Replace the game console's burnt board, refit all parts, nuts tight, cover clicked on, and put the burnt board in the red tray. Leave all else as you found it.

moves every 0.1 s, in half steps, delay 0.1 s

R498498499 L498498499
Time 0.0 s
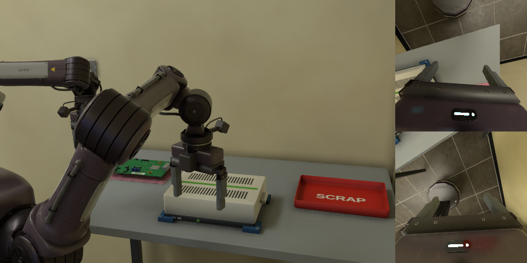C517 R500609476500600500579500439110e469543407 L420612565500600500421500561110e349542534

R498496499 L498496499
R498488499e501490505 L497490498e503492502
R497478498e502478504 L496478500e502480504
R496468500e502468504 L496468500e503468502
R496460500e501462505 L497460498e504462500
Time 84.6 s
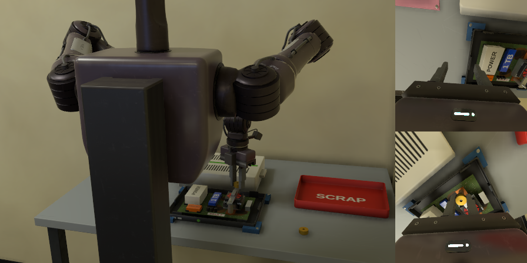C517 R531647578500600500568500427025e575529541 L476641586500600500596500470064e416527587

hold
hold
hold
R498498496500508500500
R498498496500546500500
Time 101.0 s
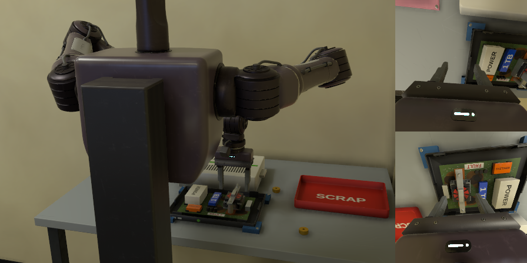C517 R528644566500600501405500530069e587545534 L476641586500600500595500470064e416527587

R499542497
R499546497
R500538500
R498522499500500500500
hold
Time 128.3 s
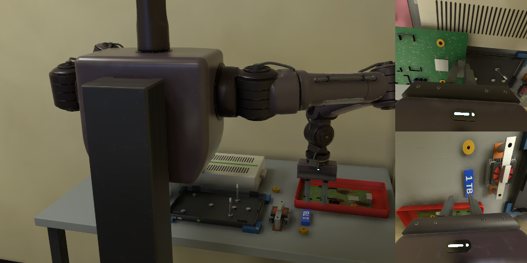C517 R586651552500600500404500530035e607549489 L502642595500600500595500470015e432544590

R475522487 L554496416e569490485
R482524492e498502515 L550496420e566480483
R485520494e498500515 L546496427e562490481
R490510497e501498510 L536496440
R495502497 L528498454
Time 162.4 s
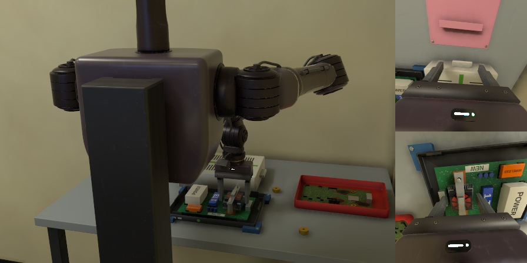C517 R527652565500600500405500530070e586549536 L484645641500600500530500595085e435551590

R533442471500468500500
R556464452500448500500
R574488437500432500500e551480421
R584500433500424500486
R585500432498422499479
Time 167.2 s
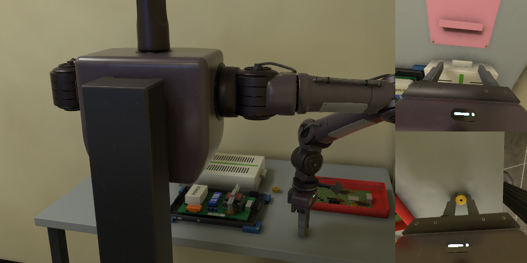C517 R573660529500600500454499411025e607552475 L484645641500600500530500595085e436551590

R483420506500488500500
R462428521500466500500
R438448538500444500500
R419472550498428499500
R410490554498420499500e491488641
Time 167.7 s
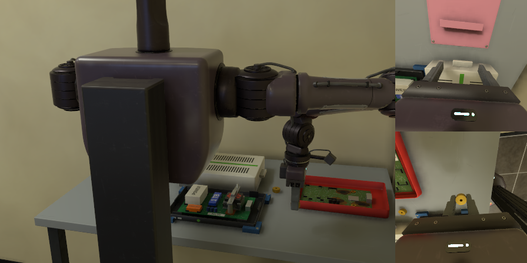C517 R566642534500600501477501403025e607550478 L484645641500600500530500595085e436551590

R407498554500416500500e479486637
R408498553502416501500e464486632
R409498551502420501500e450474628
R416498548500428500500e444478613
R431498538500442500500e450490584
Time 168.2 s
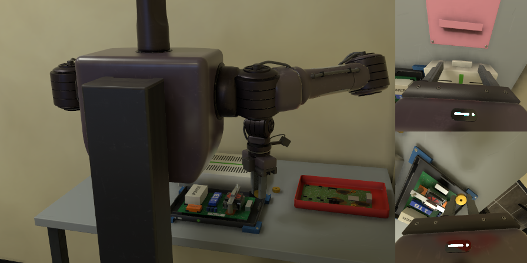C517 R541641549500600500552500414025e600545515 L484645641500600500530500595085e436551590

R445500530501456503500e458494559
R462502521501476503500e470502538
R474504512500490500500e478502529
R484502507e484506519
R491500504e492504509
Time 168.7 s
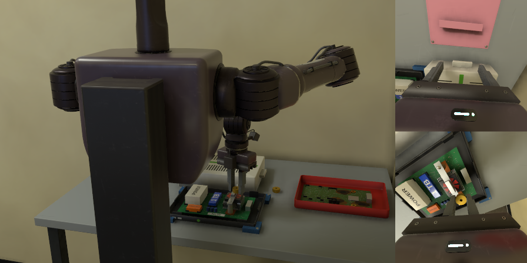C517 R528642557500600499578500438025e590544531 L484645641500600500530500595085e436551590

Re498500503
hold
hold
hold
hold
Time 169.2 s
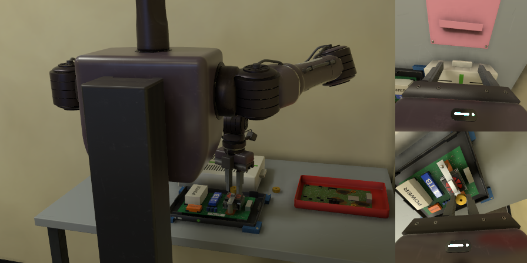C517 R527642558500600500578500438025e589544532 L484645641500600500530500595085e436550590

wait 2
R492500490
R485502482
R486502480
R489500484
R491500488
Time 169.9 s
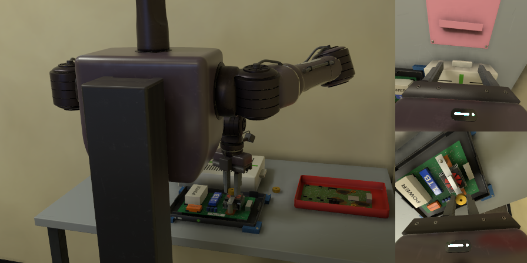C517 R525642555500600500578500438025e588544533 L484645641500600500530500595085e436550590

R493502489
R495504492
R498504496
R499506497
R499508497
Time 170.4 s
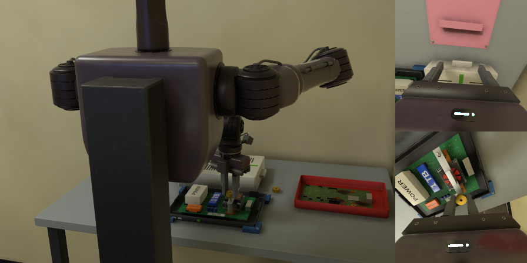C517 R524643553500600500578500438025e588545534 L484645641500600500530500595085e436550590

R498508499
R498508499
hold
hold
hold
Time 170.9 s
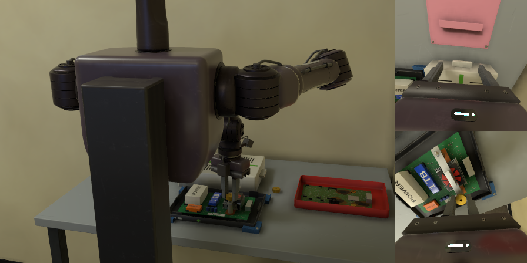C517 R524646553500600500578500438025e587547534 L484645641500600500530500595085e436550590

R499504497
R499508497500508500500
R498506499500546500500
R498502499500586500500
R498502499500604500500
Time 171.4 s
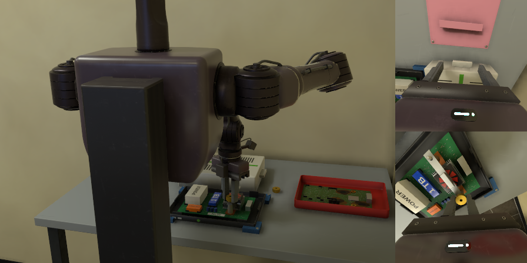C517 R523647553500600499561500421025e588548534 L484645641500600500530500595085e436550590

R498502499501608498500e503514499
R498502499501610498500e497496505
R498502499500608500500
R498502499500608500500e504508498
R499502497500610500500e499496502
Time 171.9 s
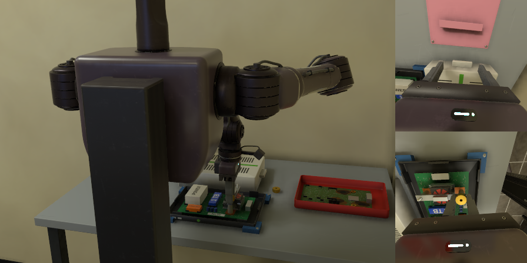C517 R523647553500600500466500406025e588550533 L484645641500600500530500595085e436550590

R499502497500610500500e495492504 Le508506498
R499502497500608500500
R499502497500608500500e501510498
R499502497500610500500e496494507
R499502497498608499500
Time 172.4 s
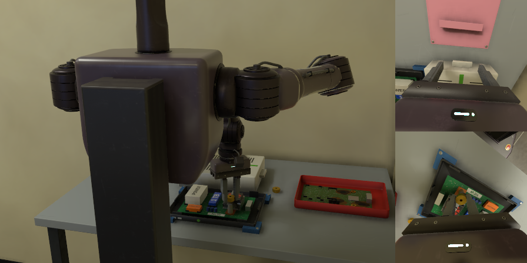C517 R524647553500600500402500480025e589550533 L484645641500600500530500595085e436551590

R499502497498608499500
R499502497500610500500e499500502
R498502499500610500500e494490506
R498502499500608500500
R497502498500608500500e503510499
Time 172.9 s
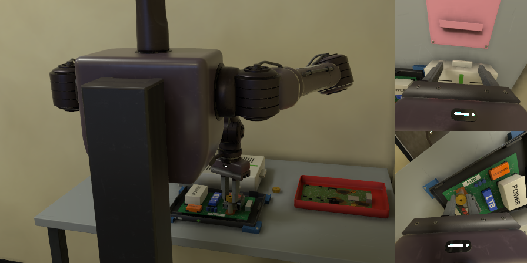C517 R524647553500600500432500573025e588549533 L484645641500600500530500595085e436551590

R497502498500610500500e494496506
R497502498500610500500
R497502498500608500500e500510500
R497502498500608500500e498500503
R498502499500608500500e497492505
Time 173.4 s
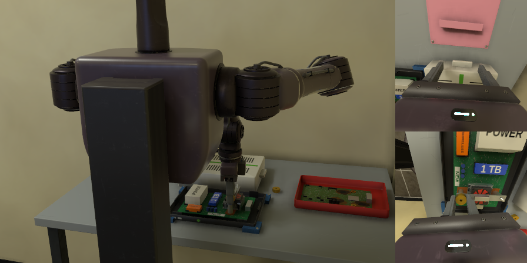C517 R524647553500600500526500596025e588551533 L484645641500600500530500595085e436551590

R498502499500610500500
R498502499500610500500
R498502499500610500500e498498503
R498502499500608500500e494490506
R498502499500600500500
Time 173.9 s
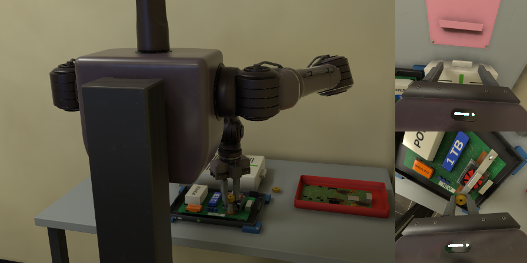C517 R524647553500600500596500528025e588550533 L484645641500600500530500595085e436551590

R498502499500564500500
R498502499500524500500
hold
hold
R498502499500500500510
R498502499500500500509
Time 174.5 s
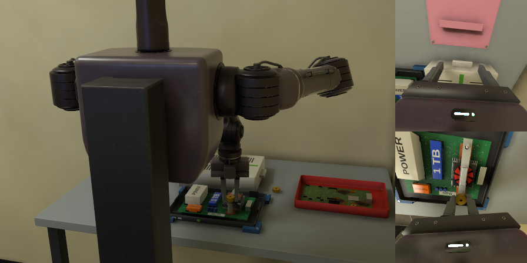C517 R524647553500600500599500490025e588551533 L484645641500600500530500595085e436551590

hold
hold
R498500499500492500500
R499498497500454500500e498488503
R499498497500412500500
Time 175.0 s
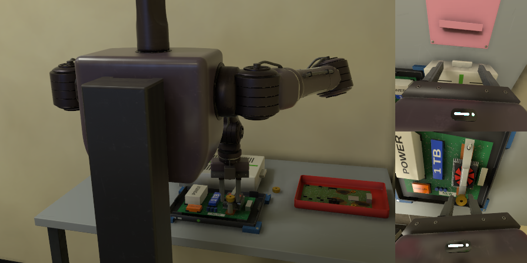C517 R523647553500600500600500497034e588552533 L484645641500600500530500595085e436551590

R498498499500394500500
R498500499500390500500e493482508
R499500497500390500500
R499498497500390500500e494476506
R499498497500390500500
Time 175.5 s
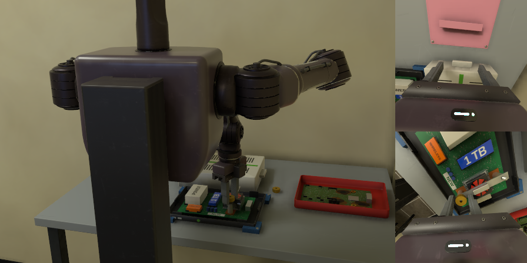C517 R523647553500600500565500576034e587547535 L484645641500600500530500595085e436550590

R498498499500390500500
R498498499500388500500e489480507
R499498497500388500500
R499498497500390500500
R499498497500390500500e492478505
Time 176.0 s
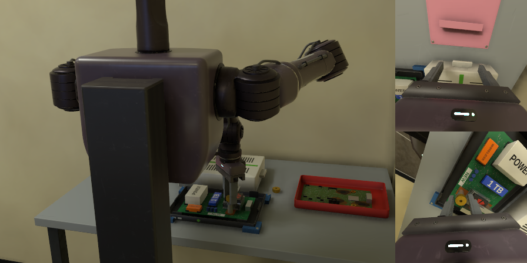C517 R523647553500600500457500590034e585541536 L484645641500600500530500595085e436551590

R498500499500390500500
R498500499500390500500e486476508
R498498499500390500500
R499498497500390500500e500496500
R499498497500390500500
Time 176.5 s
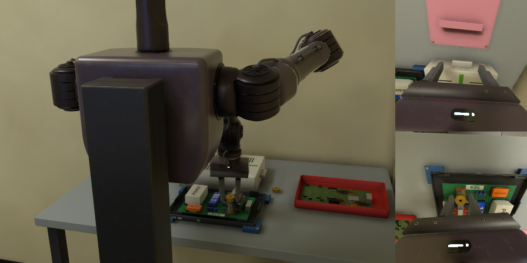C517 R523647554501600500400501508034e581535538 L484645641500600500530500595085e436551590

R499498497500390500500
R501498498500390500500e504504498
R498500499499390502500
R498500499499388502500e503504499
R499498497500388500500e505502499
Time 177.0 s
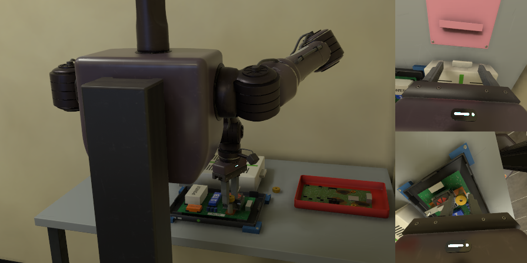C517 R523647554500600500443500418034e581535538 L484645641500600500530500595085e436551590

R499498497502390501500
R499500497500390500500e503504499
R498498499500390500500
R498498499500390500500
R499498497500390500500
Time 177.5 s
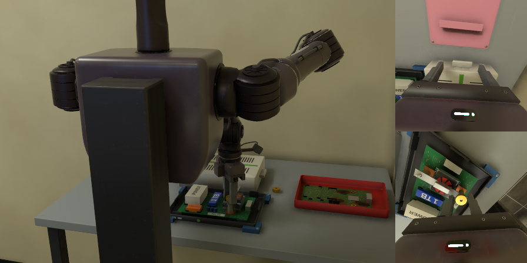C517 R523647554500600500543500410034e582535538 L484645641500600500530500595085e436551590

R499500497500396500500
R498498499500436500500
R501498498500478500500
hold
R499500497500500500485
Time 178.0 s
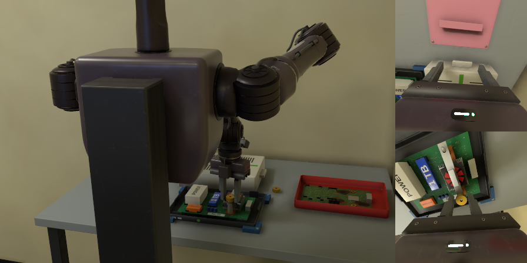C517 R524647553500600500587500450034e579531539 L484645641500600500530500595085e436551590

hold
hold
hold
R498498499500508500500
R498498499500548500500
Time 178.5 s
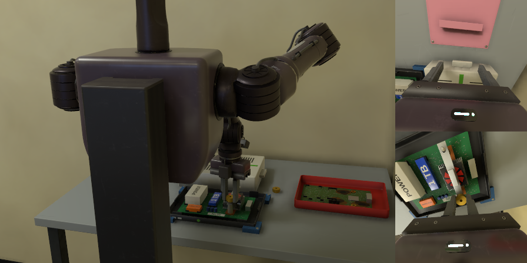C517 R524647553500600500586500449023e579531539 L484645641500600500530500595085e436551590

R498498499500588500500
R498498499500606500500
R498498499500610500500e509520496
R498498499500610500500
R498498499501612498500
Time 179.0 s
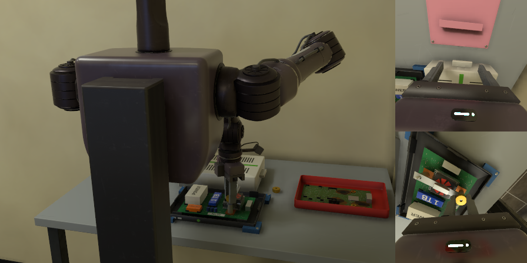C517 R524647553500600500518500402023e582535538 L484645641500600500530500595085e436551590

R498498499500612500500
R498498499500610500500
R498498499500610500500e508520495
R498498499500610500500
R498498499500610500500
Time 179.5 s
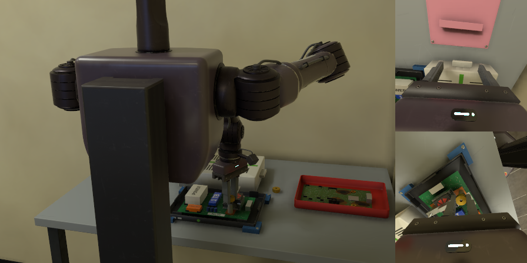C517 R524647553500600500424500435023e585542536 L484645641500600500530500595085e436551590

R498498499500612500500e505520496
R498498499500612500500
R498498499500610500500
R498498499500610500500e504516498
R498498499500610500500
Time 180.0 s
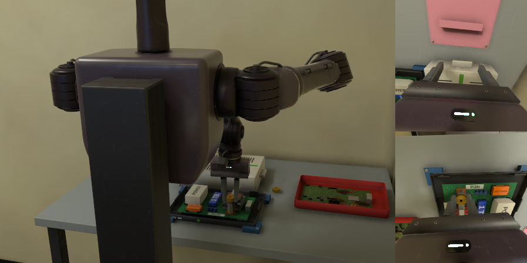C517 R524647553500600500406500534023e588548534 L484645641500600500530500595085e436551590

R498498499498610499500
R498498499500610500500e501512498
R498498499500610500500e495492504
R498498499498612499500
R498498499500612500500e504508498
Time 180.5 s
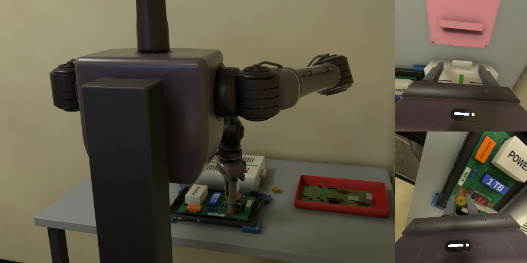C517 R524647553500600500482500598023e588550534 L484645641500600500530500595085e436551590

R498498499500610500500e501496503
R498498499500610500500e497490505
R498498499500610500500
R498498499500610500500e504508498
R498498499500610500500e498494503
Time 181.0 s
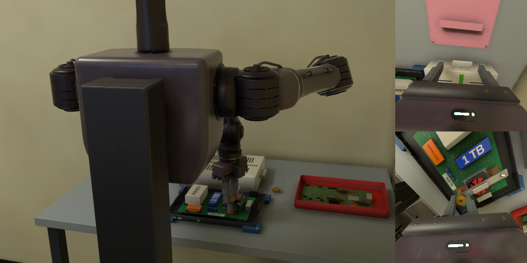C517 R524647553500600500576500565023e588551534 L484645641500600500530500595085e436551590

R498498499500610500500e501492503
R498498499500604500500
R498498499500564500500
R498498499500522500500
R498498499500504500500
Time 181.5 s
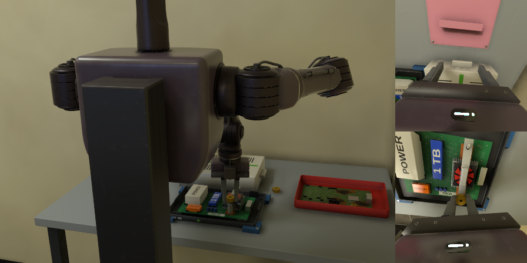C517 R524647553500600500600500490023e588551533 L484645641500600500530500595085e436551590

hold
R498498499500500500511
hold
hold
hold
R499500497500492500500
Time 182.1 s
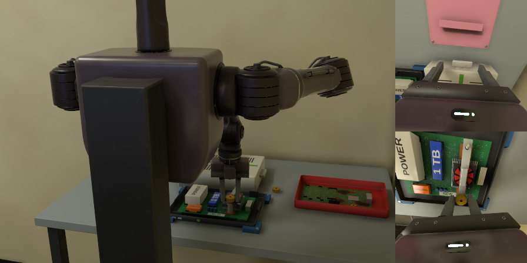C517 R523647554500600500599500489034e588551533 L484645641500600500530500595085e436551590

R499500497500454500500
R499498497500412500500e496482507
R499498497500392500500
R499500497500390500500
R498500496500390500500e494484506
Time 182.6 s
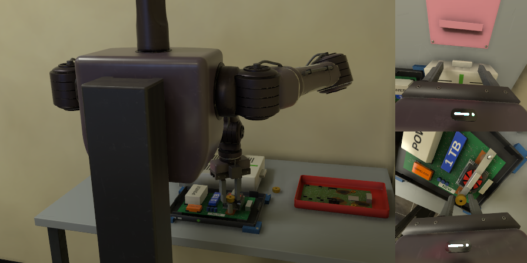C517 R524647554500600500590500543034e588549534 L484645641500600500530500595085e436551590

R499498497500390500500
R499498497500390500500e490476508
R498498499500388500500
R498500499500388500500
R499500497500390500500e495480504
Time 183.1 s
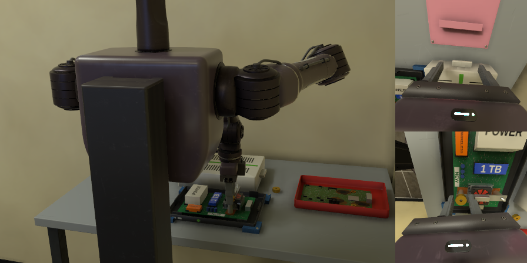C517 R523647553500600500508500600034e586543536 L484645641500600500530500595085e436550590

R499498497502390501500
R499498497502390501500
R498498499500390500500e489476507
R501498498500388500500
R498498499500390500500
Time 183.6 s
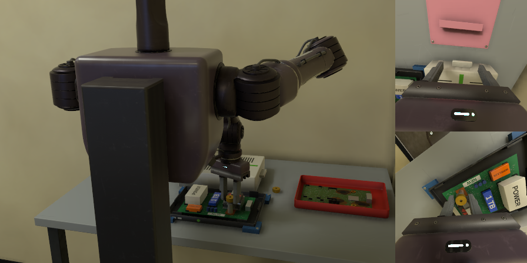C517 R523647553500600500418500557034e583538537 L484645641500600500530500595085e436551590

R498500499500390500500e499496502
R501500498500390500500
R499498497502390501500
R499498497502388501500e504502498
R499498497500390500500
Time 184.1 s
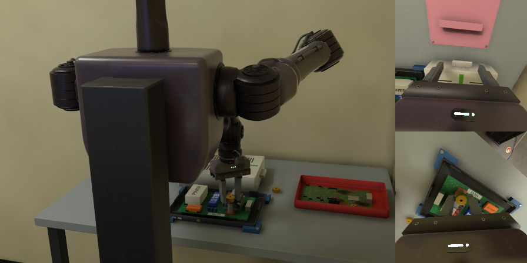C517 R524647553500600500410500457034e581534538 L484645641500600500530500595085e436551590

R498500499500390500500e499504502
R498498499500390500500e503504499
R499498497500390500500
R499498497500390500500e503502499
R498500499500388500500
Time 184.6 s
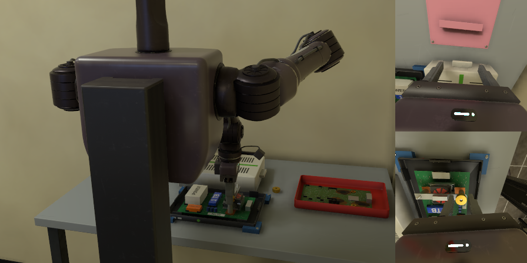C517 R524647553500600500492500400034e581534538 L484645641500600500530500595085e436551590

R498500499500388500500
R498498499500390500500
R499498497500398500500
R499498497500436500500
hold
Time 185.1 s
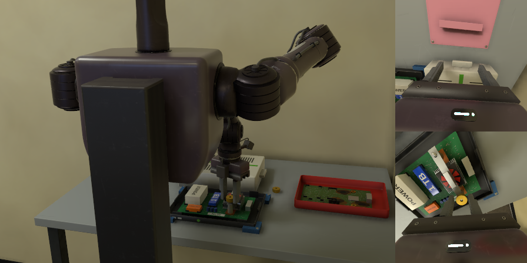C517 R523647554500600500581500441034e579531539 L484645641500600500530500595085e436551590

hold
R499500497500500500485
hold
hold
hold
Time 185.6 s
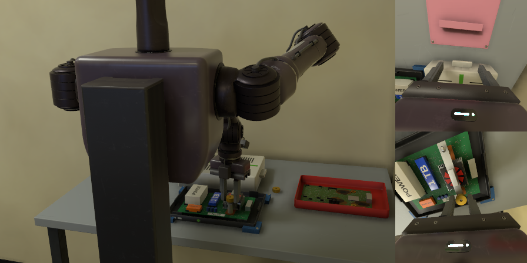C517 R524647553500600500587500450025e579531539 L484645641500600500530500595085e436551590

hold
hold
R498498499500508500494
R498498499500546500500
R498498499500588500500
R498498499500608500500
